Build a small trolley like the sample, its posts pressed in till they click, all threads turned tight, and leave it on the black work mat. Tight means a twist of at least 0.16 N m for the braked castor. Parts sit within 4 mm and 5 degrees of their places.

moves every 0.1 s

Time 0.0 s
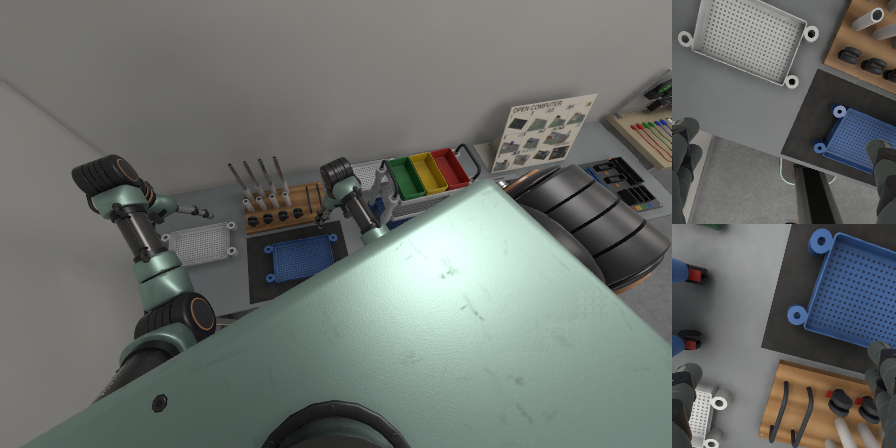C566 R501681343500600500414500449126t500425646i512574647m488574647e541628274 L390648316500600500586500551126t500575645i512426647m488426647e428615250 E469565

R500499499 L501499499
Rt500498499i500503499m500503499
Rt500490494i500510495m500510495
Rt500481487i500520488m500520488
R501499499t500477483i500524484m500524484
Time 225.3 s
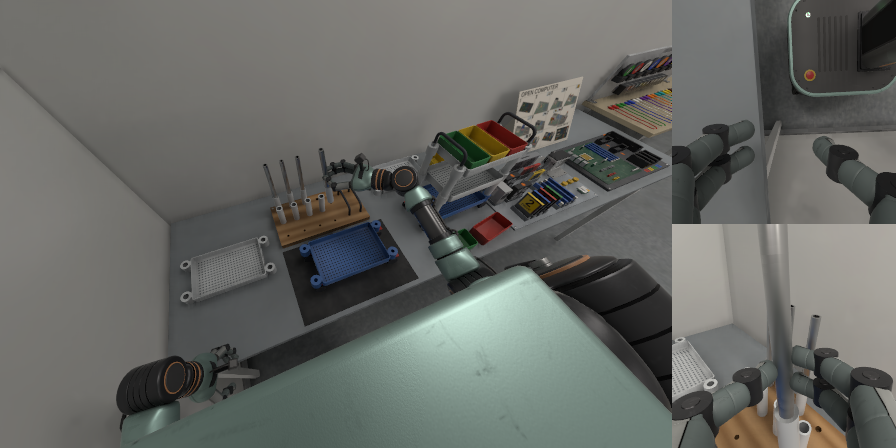C556 R494622381410523537536489593007t500487644i512512646m488511646e577623288 L432674254513599509528505404046t500532646i512469647m488469647e447621173 E478555

R478498449498492503500
R477499450498492503500
R476500450498492504500
R477501452497492504500
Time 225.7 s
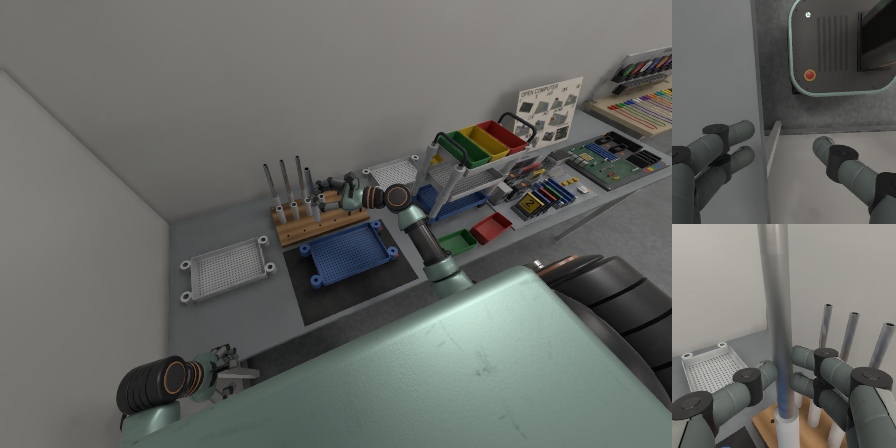C556 R483622358405520525525494597007t500487644i512512646m488511646e574627276 L432674254513599509528505404046t500532646i512469647m488469647e447621173 E478555

R479504455497492503500
R482505460497492502500
R486506469497494502500
R490506477497495502500
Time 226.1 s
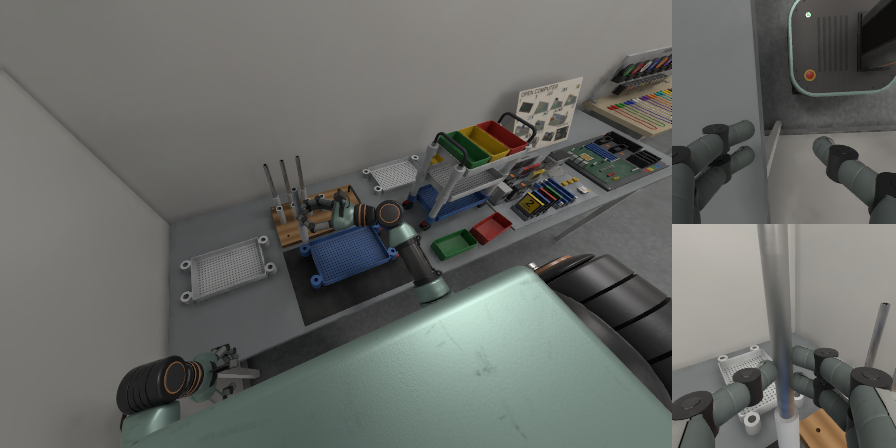C556 R477625344403518516516499599007t500487644i512512646m488511646e567631265 L432674254513599509528505404046t500532646i512469647m488469647e447621173 E478555

R495504488
hold
Rt500532480i500471484
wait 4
R501500500
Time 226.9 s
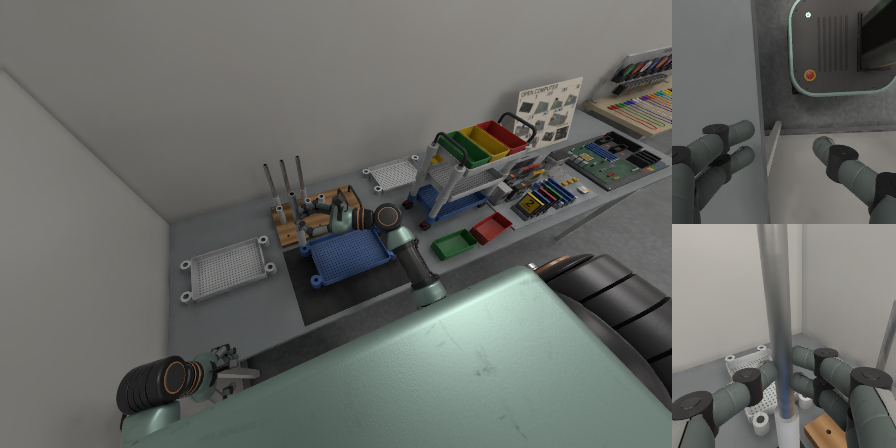C556 R476626342402517514514500599008t500487644i512512646m488511646e565631263 L432674254513599509528505404046t500532646i512469647m488469647e447621173 E478555

hold
hold
hold
R500503499
R500507499499500499500
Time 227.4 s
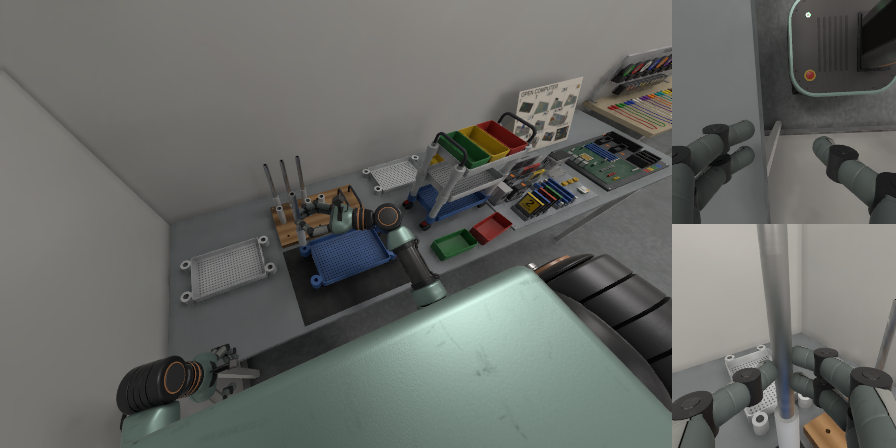C556 R476627342402517514514500599008t500487644i512512646m488511646e565631263 L432674254513599509528505404046t500532646i512469647m488469647e447621173 E478555

R500509499
R500507499
R500504499
R501501499
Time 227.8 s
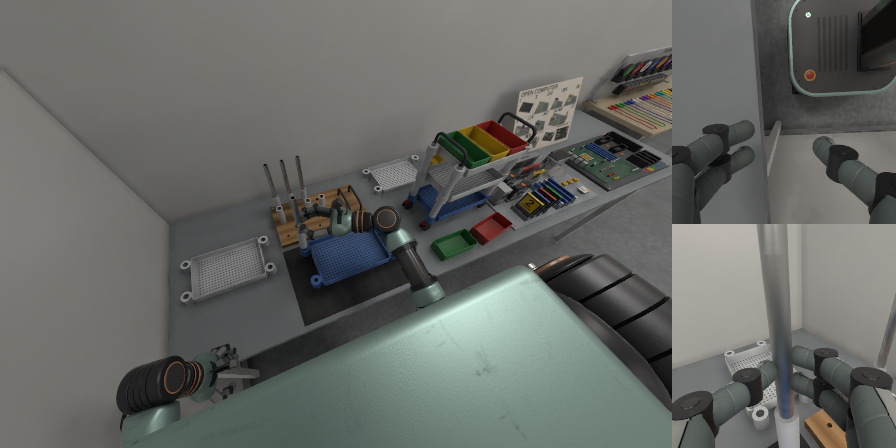C556 R476630342403518514514501599008t500487644i512512646m488511646e565631262 L432674254513599509528505404046t500532646i512469647m488469647e447621173 E478555

hold
hold
R500499499
R500501499
R500503499
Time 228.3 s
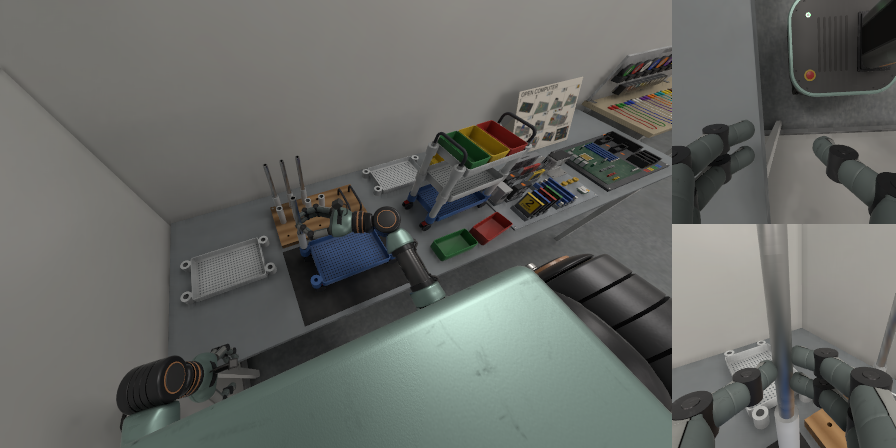C556 R476630342403518514514501599008t500487644i512512646m488511646e565631262 L432674254513599509528505404046t500532646i512469647m488469647e447621173 E478555

R500504499
R500505499
R501505499
R501505499
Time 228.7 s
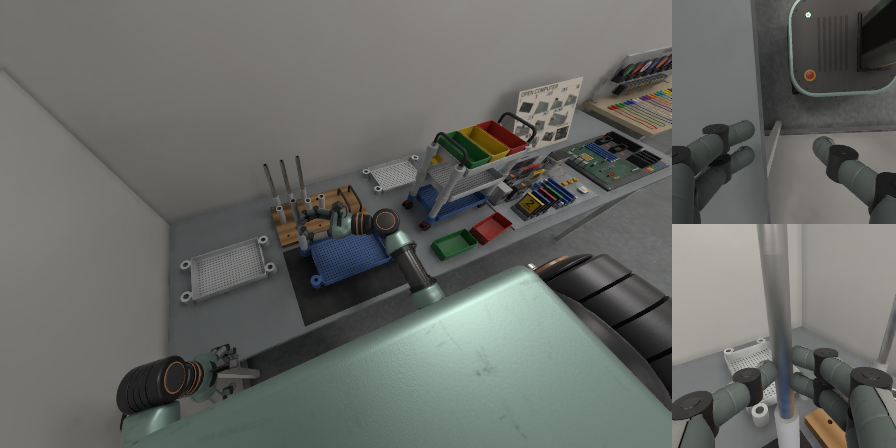C556 R476633342403518514514501599008t500487644i512512646m488511646e565631262 L432674254513599509528505404046t500532646i512469647m488469647e447621173 E478555

R501505499
R500504499
hold
hold
